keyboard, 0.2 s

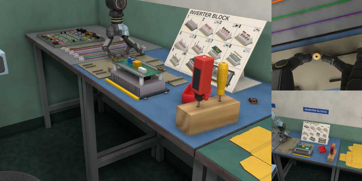R -93 444 1488, 1 100 0, 95 -1 32, 26, tips 0 -26 158, 30 124 157, 0 24 160, -30 125 157. Base. Camera 457, 0 40 92, 100 0 0

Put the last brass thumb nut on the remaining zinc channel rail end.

> x8 thumb 0 5 0 middle 0 -5 0
